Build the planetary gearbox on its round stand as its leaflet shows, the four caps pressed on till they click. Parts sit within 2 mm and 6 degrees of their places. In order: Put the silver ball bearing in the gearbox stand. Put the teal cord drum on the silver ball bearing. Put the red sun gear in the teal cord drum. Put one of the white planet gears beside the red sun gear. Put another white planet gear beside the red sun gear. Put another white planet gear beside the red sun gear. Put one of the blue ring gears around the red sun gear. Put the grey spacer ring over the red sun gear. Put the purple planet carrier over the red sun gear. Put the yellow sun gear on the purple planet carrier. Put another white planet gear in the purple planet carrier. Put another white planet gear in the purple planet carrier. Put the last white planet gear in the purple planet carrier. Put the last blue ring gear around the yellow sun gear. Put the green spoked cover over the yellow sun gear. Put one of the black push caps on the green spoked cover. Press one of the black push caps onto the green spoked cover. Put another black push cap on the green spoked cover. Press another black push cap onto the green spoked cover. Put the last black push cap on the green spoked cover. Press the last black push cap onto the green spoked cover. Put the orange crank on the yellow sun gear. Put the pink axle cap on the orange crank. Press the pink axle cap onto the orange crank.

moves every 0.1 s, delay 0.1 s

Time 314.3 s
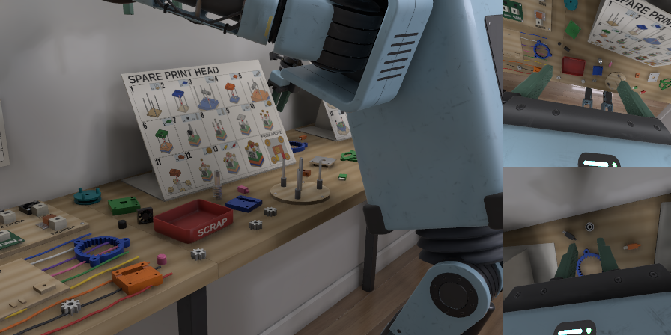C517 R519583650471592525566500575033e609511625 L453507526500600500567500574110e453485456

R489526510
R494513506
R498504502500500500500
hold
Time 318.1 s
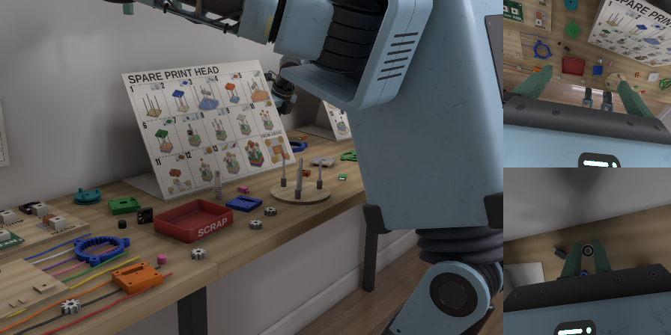C517 R516596655471592526566500575021e602519623 L453507526500600500567500574110e453485456

R524450478500496500500
R525449473499495500500
R524452468499495500500
R520462458500495499500
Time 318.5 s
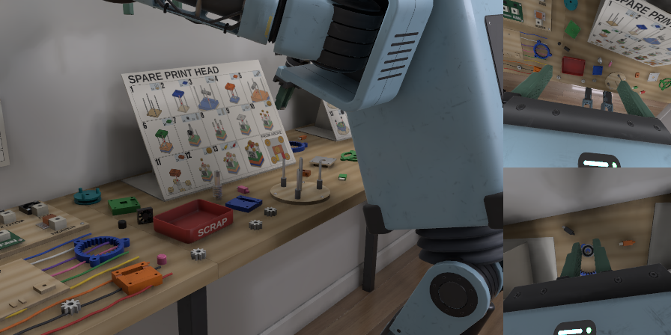C517 R525575646469592525562500578021e617509625 L454507526500600500567500574110e453485456

R515474447500495499500e515487498
R508490440499495499500e505492500
R503503437499495499500e493497501
R500513436499495499500e483503502
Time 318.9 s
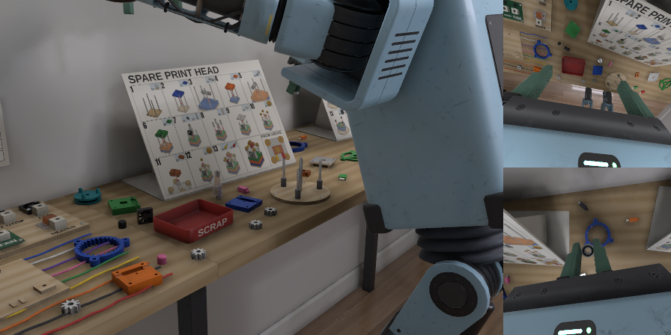C517 R531562624467592523556500583021e624504624 L454506526500600500567500574110e453485456

R497511437500495500500e475502501
R498516436499495500500e468505500
R497514437499495500500
R498516437499495500500
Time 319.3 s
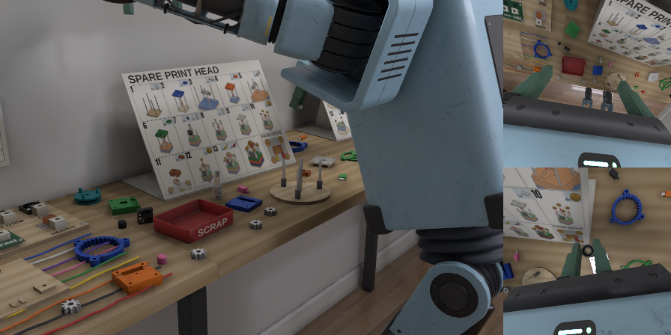C517 R531568597466592520550500587021e614505625 L454506526500600500567500574110e453485456

R498515438500496500500
R498515438500496500500
R498514437500495500500
R498514437499495500500e440514475
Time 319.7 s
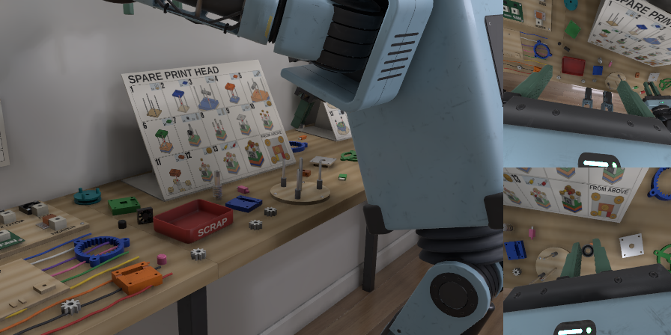C517 R529574570465592518544500590021e593510622 L454507526500600499567500574110e453485456

R498514440499496499500e441516469
R498512448500496499500e450517468
R498509459500497500500e463515472
R499505477e481507483
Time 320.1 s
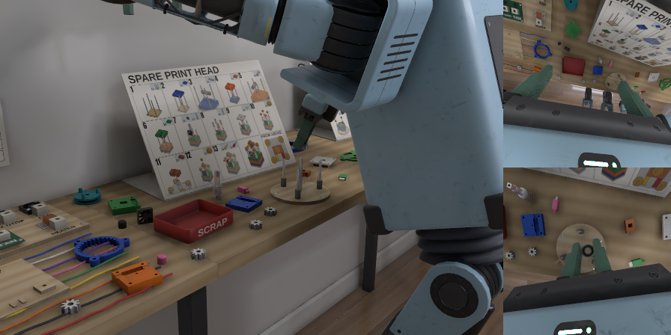C517 R528580545465592515538499592021e568518609 L453507525500600499567500574110e453485456

Re494503495
R500500500
hold
hold
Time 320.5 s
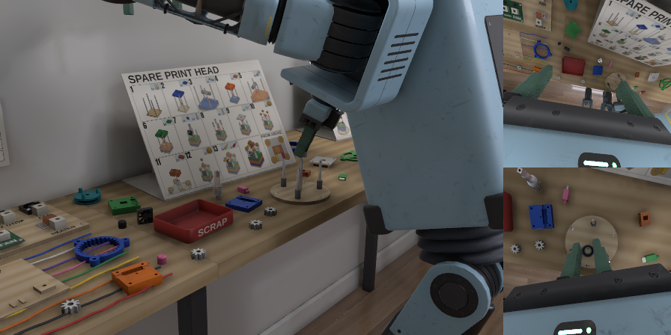C517 R528581539464592515537500593021e563520605 L454507526500600499567500574110e453485456

R500502501
R499505501
R498506502
R498506501
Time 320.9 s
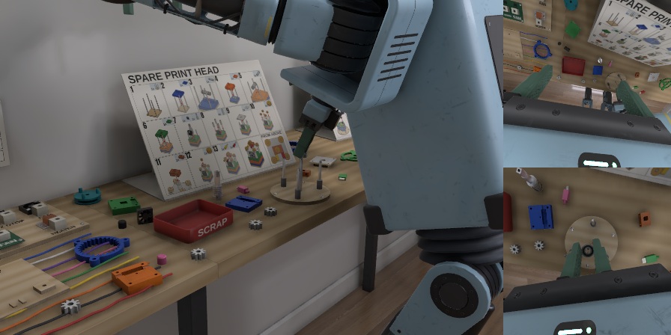C517 R528582539464592515537500593021e563520605 L454507525500600500567500574110e453485456

R499506501
R500500500
hold
hold
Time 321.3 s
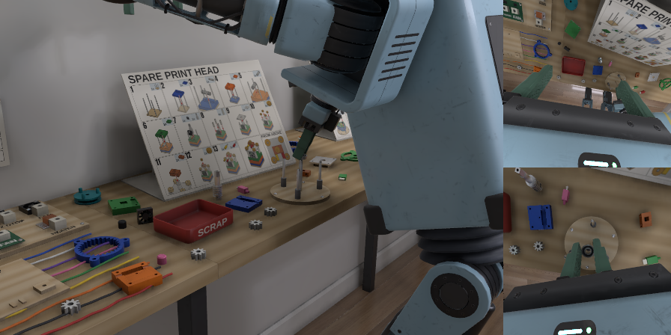C517 R528583539464592515537500593021e563520605 L454507525500600500567500574110e453485456

hold
hold
hold
hold
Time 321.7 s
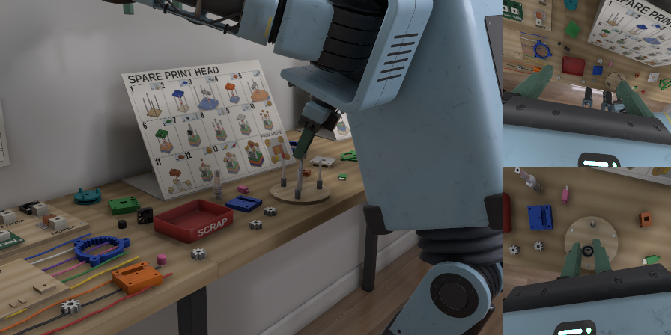C517 R527583539464592515537500593021e563520605 L454507526500600500567500574110e453485456

R500502501
R499503501
R499504499
R500504499
R501504498
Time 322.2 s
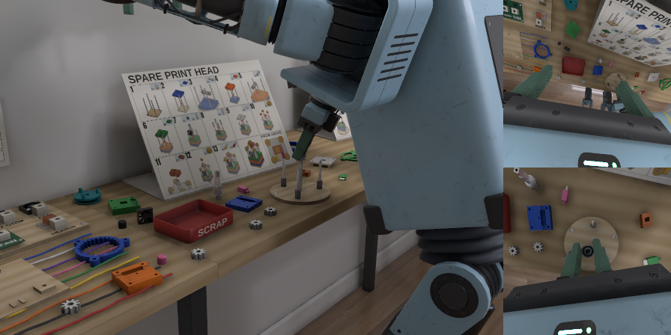C517 R527584539464592515537500593021e563521605 L454507526500600500567500574110e453485456

R502504498
R503503499
R503503500
R503503500
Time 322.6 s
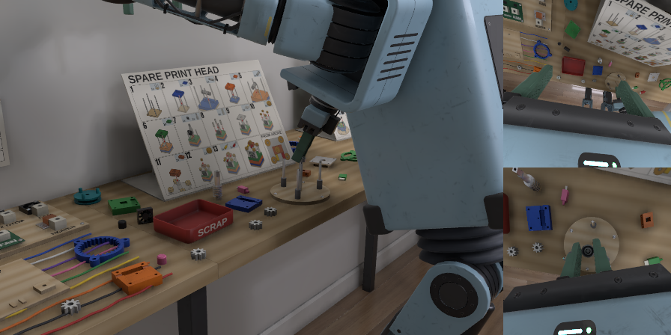C517 R527585539463592515538500593021e563522605 L453507526500600500567500574110e453485456

hold
R502503500
R502503499
hold
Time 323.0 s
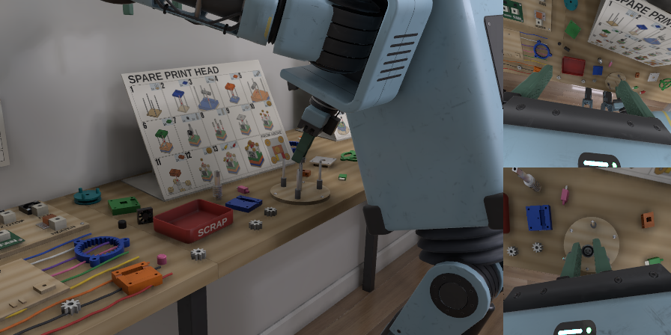C517 R527585539463592515537500593021e563522605 L453507526500600500567500574110e453485456

hold
R502510499
R502520500
R501526500
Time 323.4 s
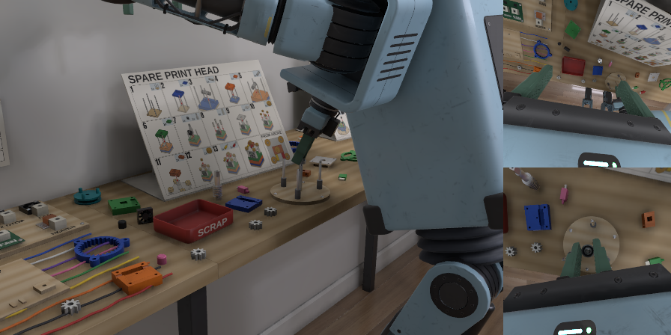C517 R527587539464592515537500593021e563523605 L453507526500600500567500574110e453485456

R500527500
R499525500
R499521501
R499515500
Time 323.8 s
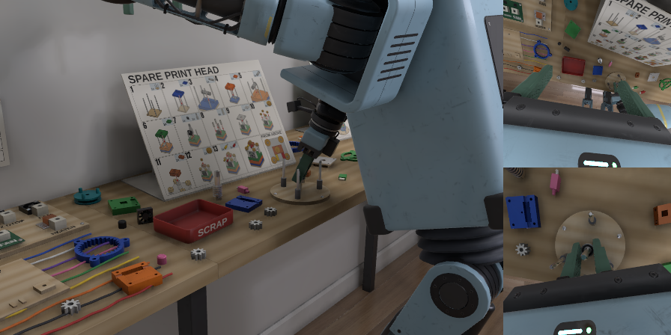C517 R527598539464592515537499593021e564530604 L454507526500600500567500574110e453485456

R499509500
R499504500
hold
hold
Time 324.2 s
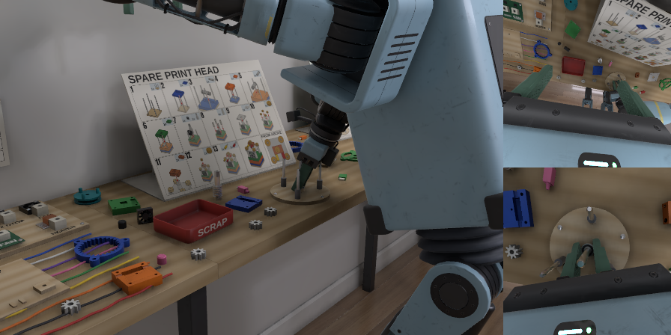C517 R527602539464592515537499593020e565532603 L454507526500600500567500574110e453485456

R500500500
R500499500500500500510
R500499500500500500508
hold
hold
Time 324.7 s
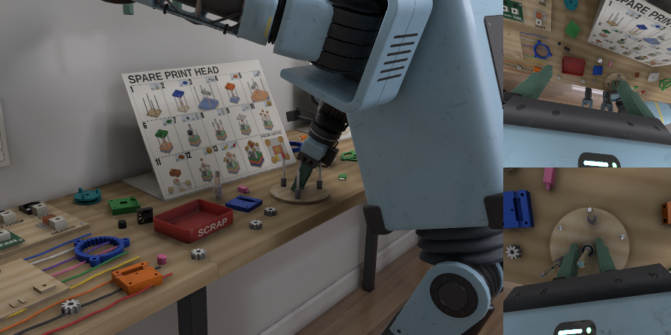C517 R527602539464592515537499593028e564532603 L453507526500600500567500574110e453485456

R500498500
R500487500
R500473500
R500462500
R500457500
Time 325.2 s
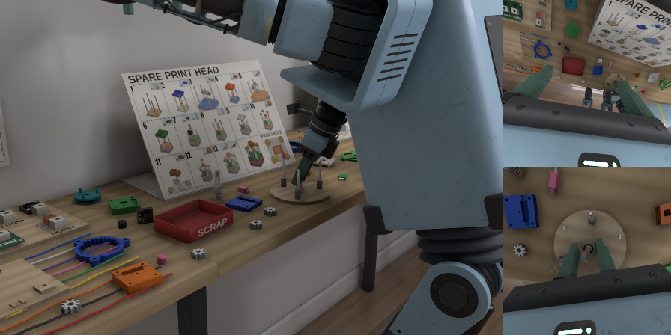C517 R527596539464592515537500593028e564529604 L453507526500600500567500574110e453485456

R499460500
R500469500
R500483500
hold
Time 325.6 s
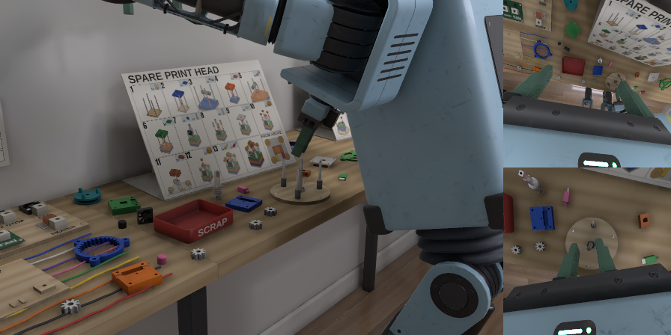C517 R527580539464592515537500593028e563518605 L453507526500600500567500574110e453485456

R500500500
R500500500
L499502500500500500496
L493514501501499501500e499501492
L485529502501499502491e499500485
